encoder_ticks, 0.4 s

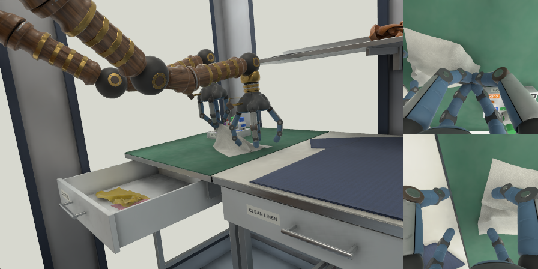R joints -21 49 29 53 -25 -98 -40, 843 -150 850, -1 -6 -100, 79 61 -4, 118, tips 0 -69 179, 68 0 179, 0 69 179, -68 0 179. L joints -17 48 13 57 -7 -101 -43, 855 80 898, 5 -6 -100, -64 76 -8, 4, tips 0 13 174, 11 4 174, -2 -10 174, -11 0 174. Torso joints 410. Base. Camera 1 -883 1083, 61 77 -17, 77 -63 -11
1813,2605,2379,2650,1764,937,1591,118,0,-69,179,68,0,179,0,69,179,-68,0,179,1855,2596,2194,2701,1971,897,1554,4,0,13,174,11,4,174,-2,-10,174,-11,0,174,410,0,0,2048

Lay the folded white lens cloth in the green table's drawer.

1811,2605,2383,2641,1762,948,1616,131,0,-75,179,74,0,179,0,75,179,-74,0,179,1855,2596,2194,2701,1971,897,1554,0,0,0,165,-13,0,157,0,13,158,12,0,158,410,0,0,2048
